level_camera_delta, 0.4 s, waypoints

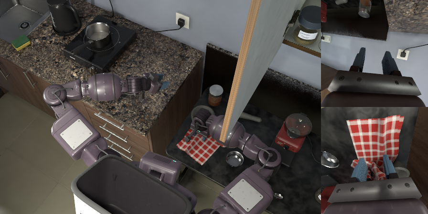R 132 1510 777, 0 100 0, -82 0 57, 42. L -49 1303 967, 73 50 46, -54 0 84, 45. Camera 2383, -4 85 53, 100 5 0

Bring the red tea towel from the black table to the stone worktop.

R434560476500500500500 L500500500
